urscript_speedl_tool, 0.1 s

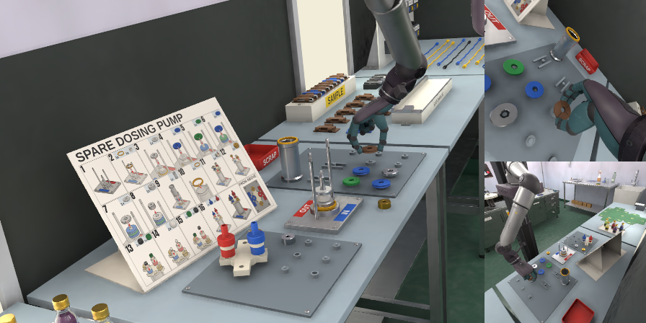R 270 515 1486, 1 100 3, -97 0 25, 36, tips 15 21 124, 24 72 126, 6 73 125, -11 42 56, -22 42 51. Base. Camera 1369, -4 32 95, 99 13 0

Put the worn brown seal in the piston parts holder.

speedl(in_tool([0.001, -0.001, 0.045, 0.00, 0.00, 0.00]), a=5)
rq_move(198)
set_thumb([0.000, 0.000, 0.000])
set_index([0.000, 0.000, 0.000])
set_middle([0.000, 0.000, 0.000])
set_ring([0.000, 0.000, 0.000])
set_little([0.000, 0.000, 0.000])
set_base([0.000, 0.000, 0.00])
